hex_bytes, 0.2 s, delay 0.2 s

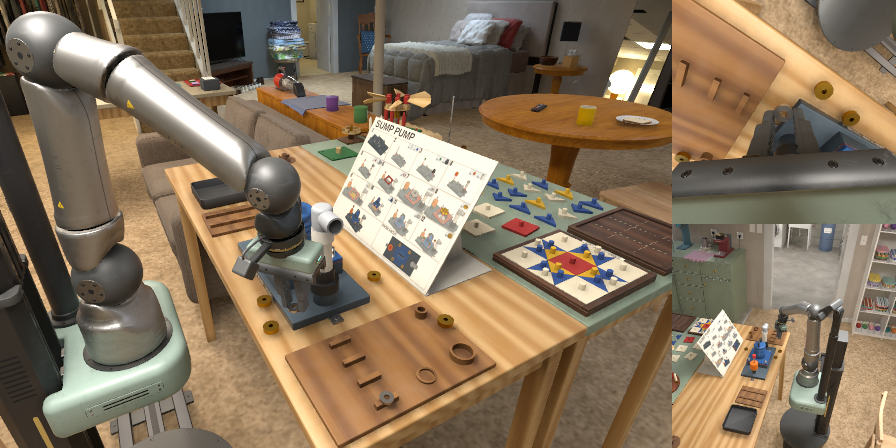R -75 442 562, 7 99 13, -92 1 40, 20. Base. Camera 542, -1 47 88, 100 1 0

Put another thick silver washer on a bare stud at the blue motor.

62C97C8077E980078BD90800800800
